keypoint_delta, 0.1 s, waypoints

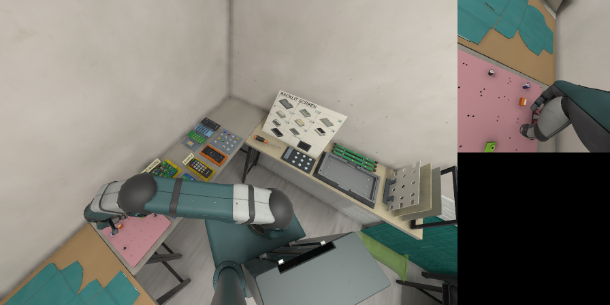R -534 812 128, 18 94 29, -89 29 -36, 20, tips 15 22 125, 15 71 125, 7 44 74. Base. Camera 1684, 0 84 54, 100 0 0

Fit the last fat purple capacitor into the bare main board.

R486495486476519456478504472t500499500i500501500m500500500
